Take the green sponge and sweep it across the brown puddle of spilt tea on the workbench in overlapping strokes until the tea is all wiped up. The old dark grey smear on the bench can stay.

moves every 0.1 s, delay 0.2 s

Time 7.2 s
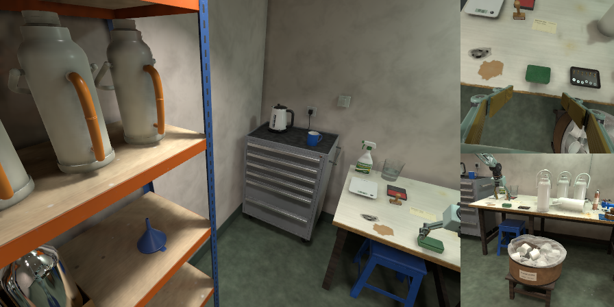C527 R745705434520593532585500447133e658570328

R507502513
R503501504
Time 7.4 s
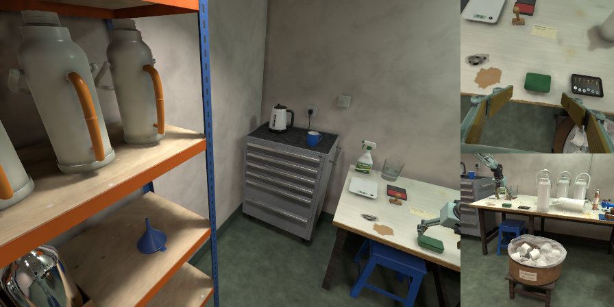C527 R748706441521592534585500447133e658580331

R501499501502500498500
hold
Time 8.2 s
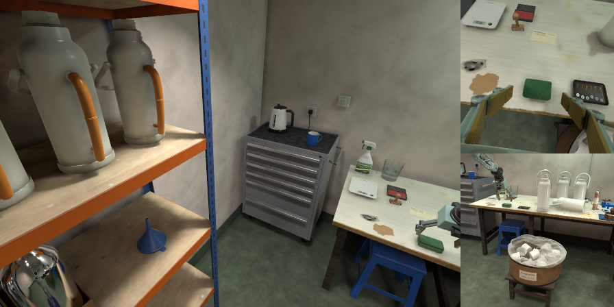C527 R751711445525588540585500447133e659585331

R507523511504500497500
R505518509504501498500
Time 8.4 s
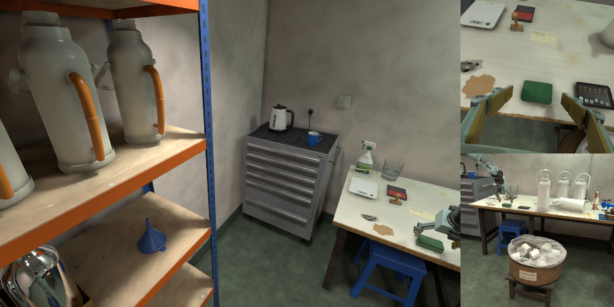C527 R753717448527587542585500447132e659591332

R504514507503500498500
R503508504502500498500
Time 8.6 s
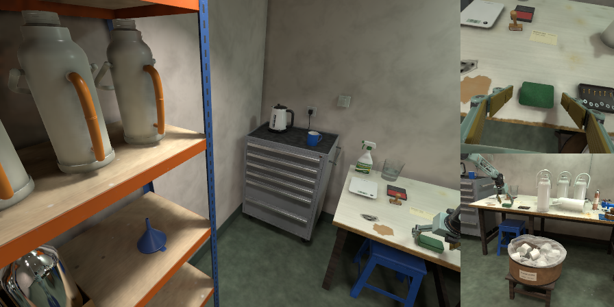C527 R754721450528585544585500447133e659598332

hold
hold
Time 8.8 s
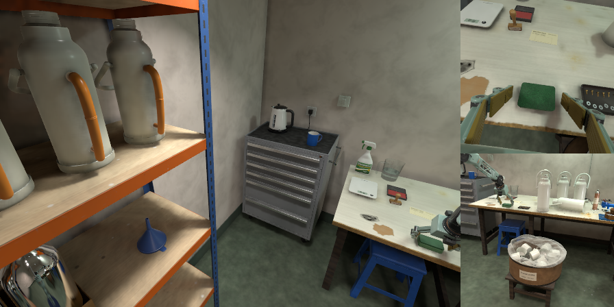C527 R755724451529584545585500447133e660602333

R500500500500500500460
R500501500500500500460
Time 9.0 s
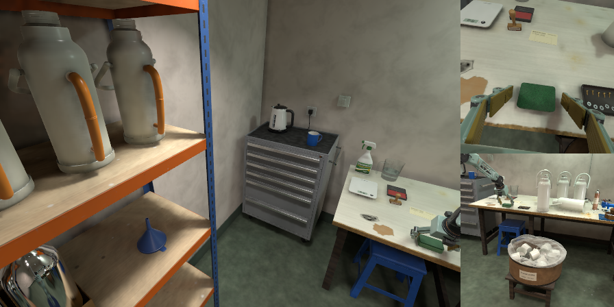C527 R755724451529584546584500446133e660603333

R500500500500500500460
R500499500500500500460
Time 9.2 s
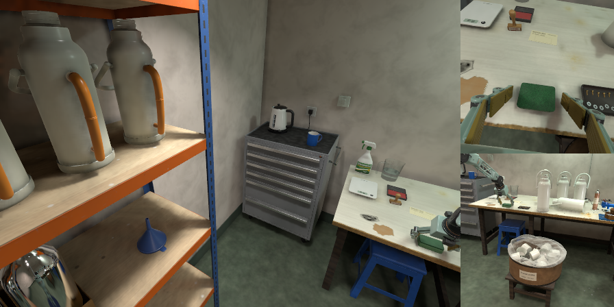C527 R755724451529584546584500446132e659602333

R500500500500500500460
hold
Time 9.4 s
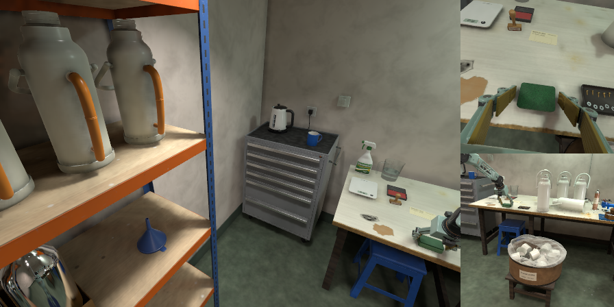C527 R755724451529584546584500446110e660602333

hold
hold
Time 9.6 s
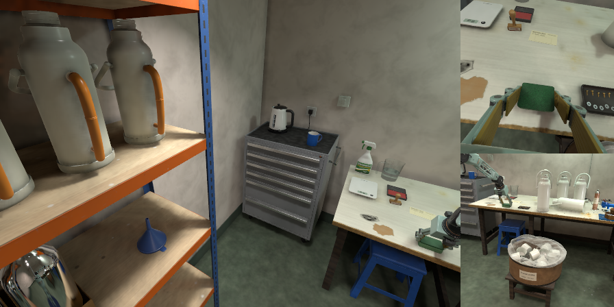C527 R755724451529584546584500446084e660602333

hold
hold
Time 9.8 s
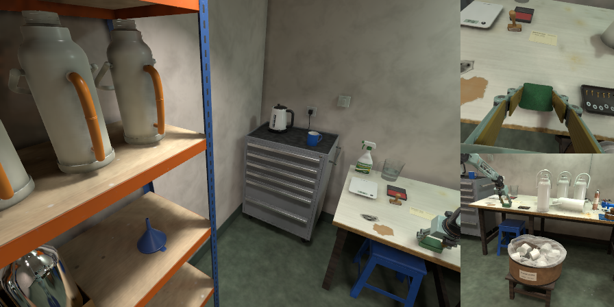C527 R755724451529584546584500446078e660602333

R498494502
R496486504
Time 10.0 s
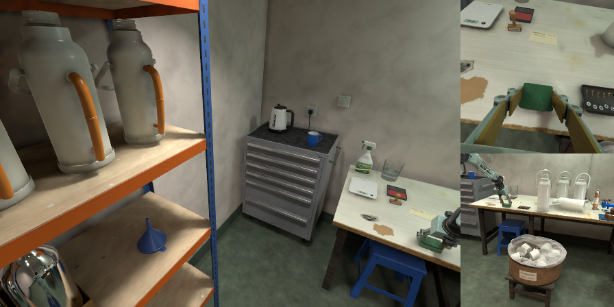C527 R755724451529584546584500446078e660602333

R493484507
R489490510
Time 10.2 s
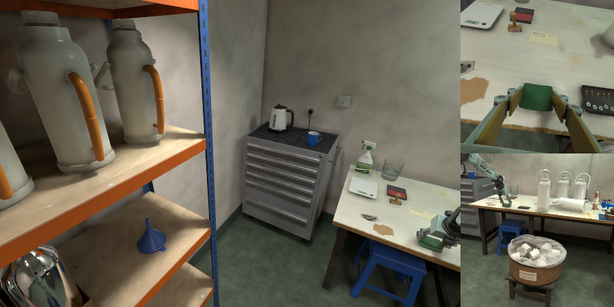C527 R754722452529584546584500446078e659601333

R483496517
R477498523
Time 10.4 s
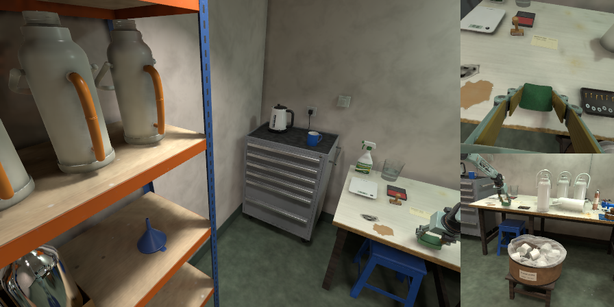C527 R753719453529584546584500446078e658598333

R475503525500500500500
R476505524
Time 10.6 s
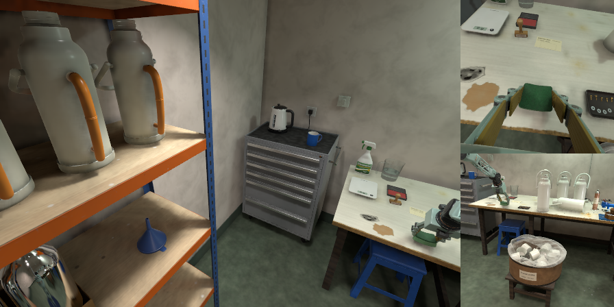C527 R748718458529584546584500446078e656598335

R482507518
R488507513
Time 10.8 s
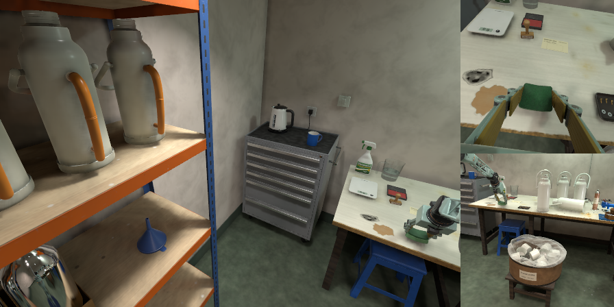C527 R743719463529584546584500446078e653600338

R494505506
hold
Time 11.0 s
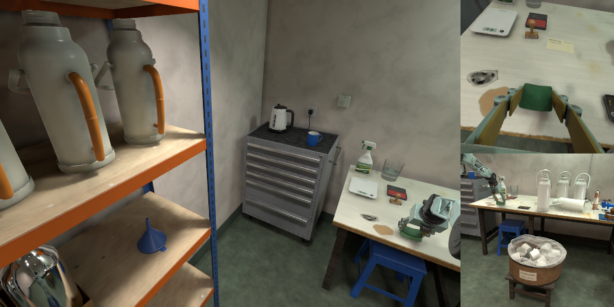C527 R739721466529584545584500446078e650602341

hold
hold
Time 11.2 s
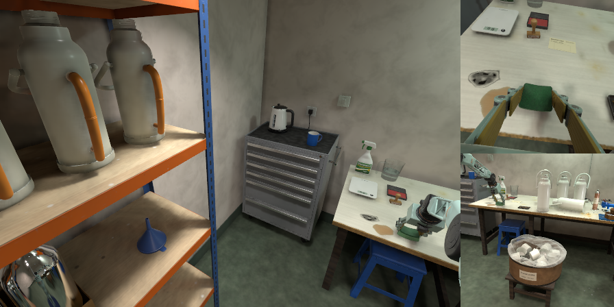C527 R738721468529584546584500446078e649604341

R500500500
R499501501
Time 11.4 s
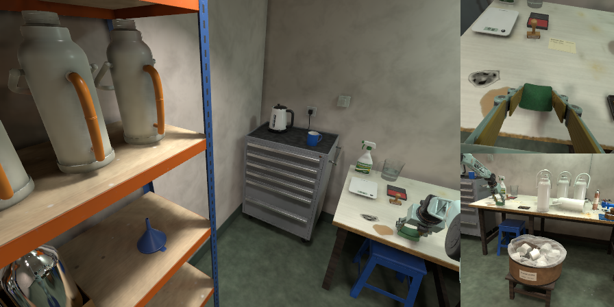C527 R738721467529584546584500446078e649604341

R495506503
R490510506
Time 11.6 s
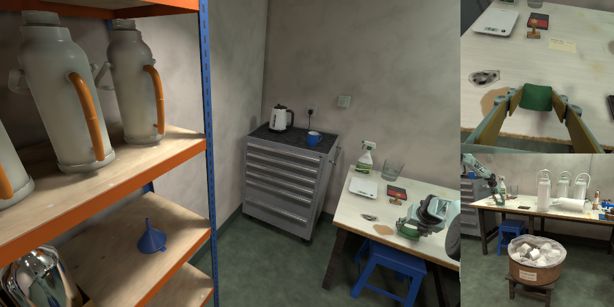C527 R738721468529584546584500446078e649604341

R485509510
R480505513
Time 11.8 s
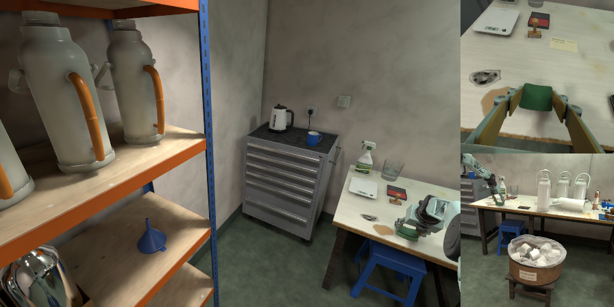C527 R737723468529584546584500446078e648605342

R475503516
R473503517
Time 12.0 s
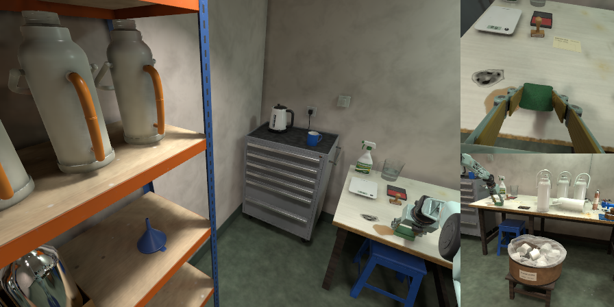C527 R733724471529584546585500447078e647606343

R472503518
R471502518
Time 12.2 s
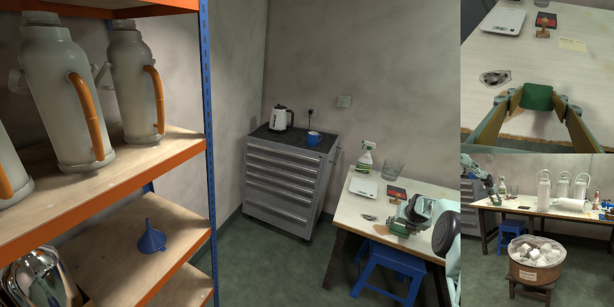C527 R728724474529584546584500446078e644606345

R471502518
R471502518
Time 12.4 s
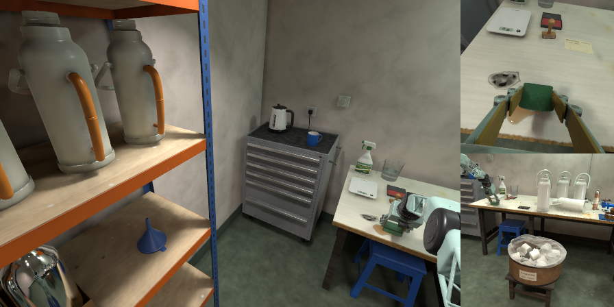C527 R722724478529584546584500446078e640605348

R471503518
R472502518
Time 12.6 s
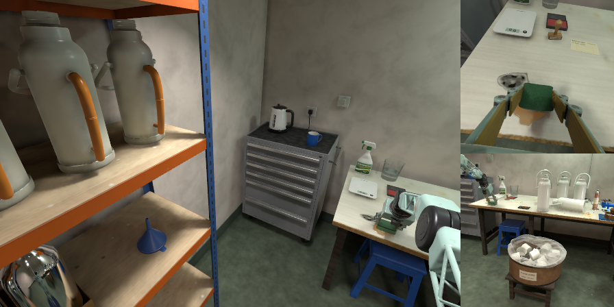C527 R716724482529584546584500446078e636605350

R471502517
R472502513
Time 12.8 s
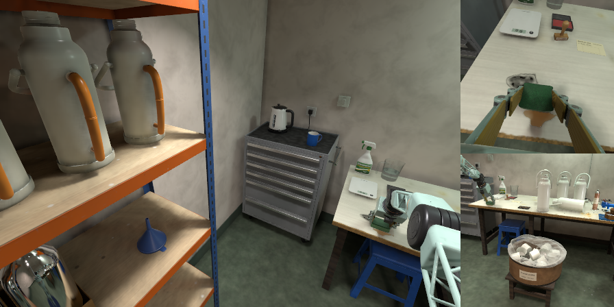C527 R710724486529584546584500446078e633606352

R474502503
R479502493
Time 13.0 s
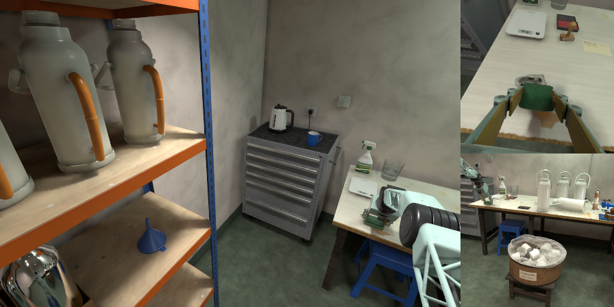C527 R704724489530584546584500446078e629606354

R486501483
R493502477
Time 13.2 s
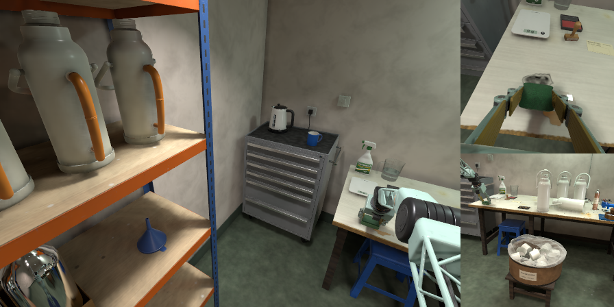C527 R699724489530583546584499446078e626603355

R506502476
R518501479
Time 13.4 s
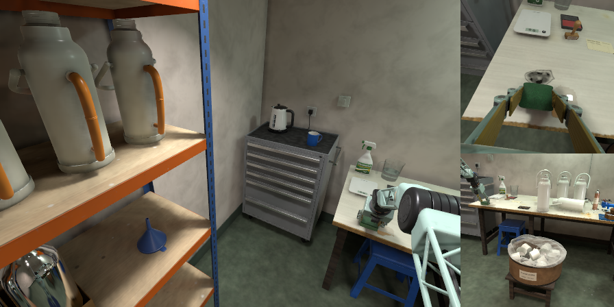C527 R696724485530583547584500446078e625595355

R526502482
R529501482
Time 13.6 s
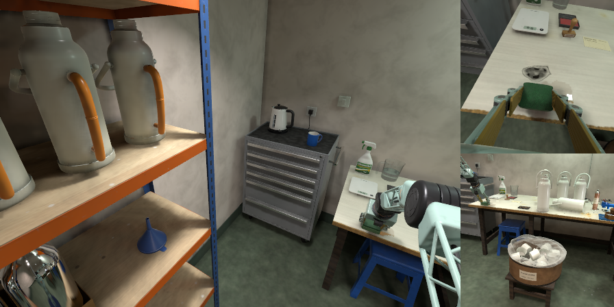C527 R698725480530583547584500446078e626589354

R529501482
R529501482
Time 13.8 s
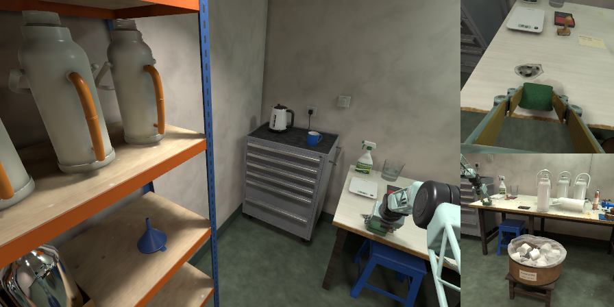C527 R704724476530583547584500446078e630587352

R529501483
R529502483
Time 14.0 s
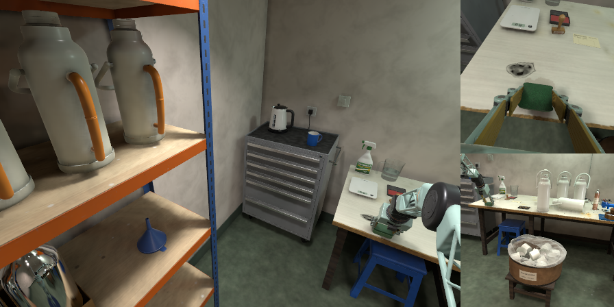C527 R710724472529584546584500446078e634587350

R529501482
R528500483
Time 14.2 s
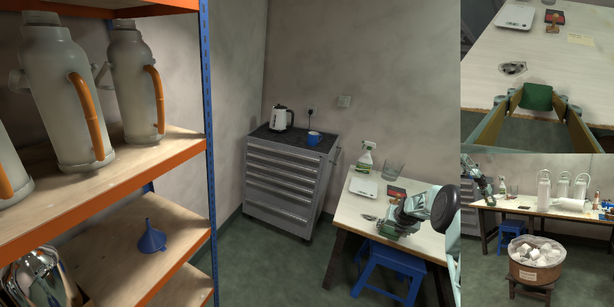C527 R716725468529584546585500447078e638587348

R526495485
R524490487
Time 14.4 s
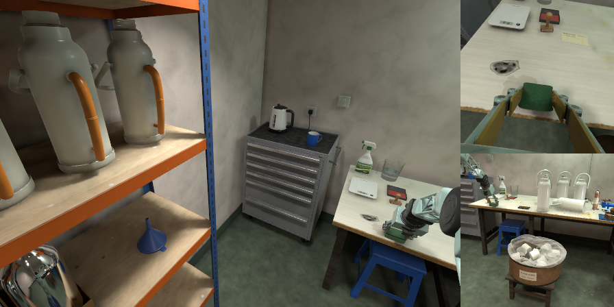C527 R722724465529584546585500447078e641587345

R527486488
R529487489
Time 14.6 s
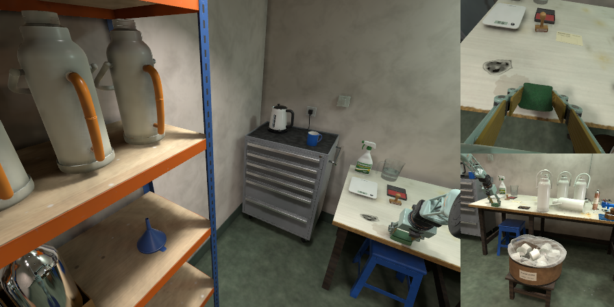C527 R727723461529584546585500447078e645587343

R526491492
R520496495
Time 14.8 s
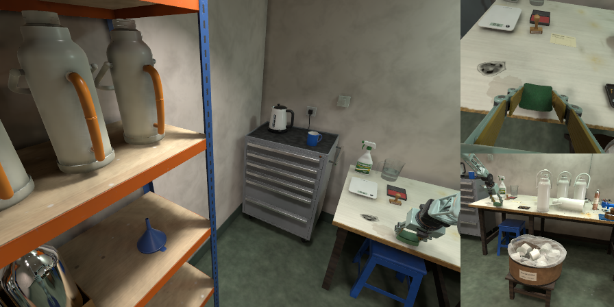C527 R733720459529584546585500447078e648586341

R510498499
R503499500
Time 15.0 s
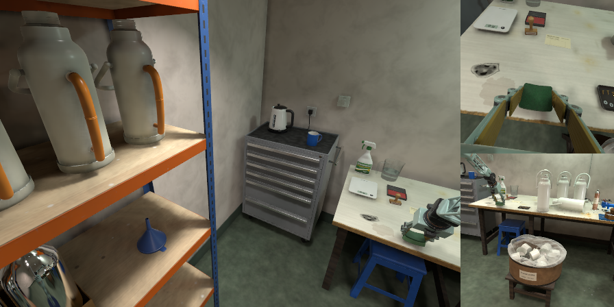C527 R738719457529584546585500447078e651587339

hold
hold
